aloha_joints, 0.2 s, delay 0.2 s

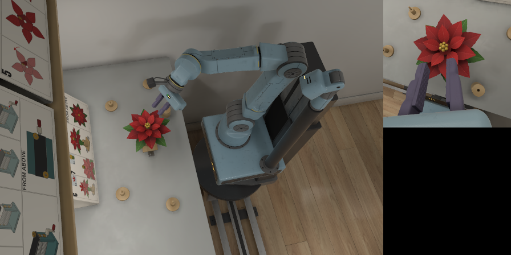R joints 13 -17 3 118 20 53 116, 421 21 237, 64 28 -72, 40 -92 -1, 25. Torso joints 346. Camera 517 626 1337, -16 -41 -90, -97 22 8
[0.223, -0.304, 0.056, 2.059, 0.351, 0.925, 2.028, 0.34, 0.346]

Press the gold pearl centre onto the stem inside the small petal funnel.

[0.226, -0.316, 0.050, 2.050, 0.335, 0.953, 2.026, 0.34, 0.346]
